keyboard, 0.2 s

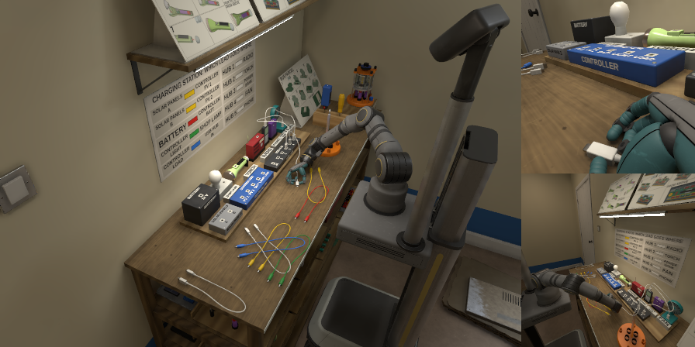R 157 1002 1257, 2 61 -79, -100 -1 -3, 12, tips 15 22 91, 15 57 91, 5 36 62. Base. Camera 1002, 0 60 80, 100 0 0

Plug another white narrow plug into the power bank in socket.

> r2 thumb 0 -1 0
